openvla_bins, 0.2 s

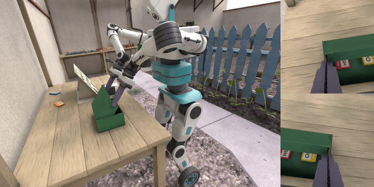R -236 -17 970, -47 88 12, -40 -34 85, 2. L -147 56 784, -46 88 12, -41 -33 85, 2. Base. Camera 510, -8 -91 -40

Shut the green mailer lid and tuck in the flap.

135 138 135 117 117 152 0 135 138 136 117 119 152 0 128 128 128
